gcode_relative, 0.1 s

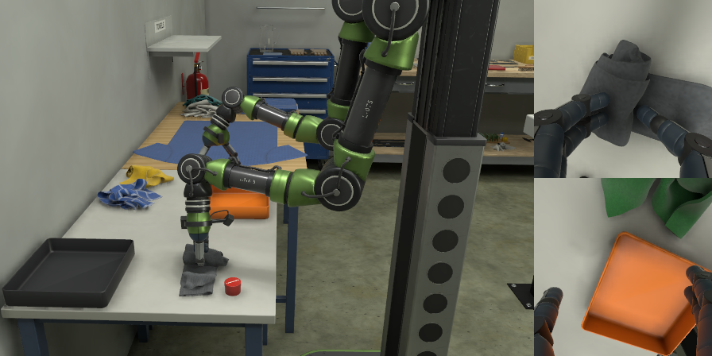R 490 -327 113, 0 1 -100, -86 -50 0, 126, tips 0 -75 145, 12 74 147, -12 74 146. L 489 97 39, 3 -31 -95, -10 95 -31, 29, tips 0 24 145, 12 -23 146, -12 -23 147. Base. Camera 319 1194 686, 0 -93 -37, -100 -1 1

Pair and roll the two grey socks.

T2 G91 G1 X-0.4 Y1.7 Z1.0 A2.7 B0.3 C0.0 S28.8
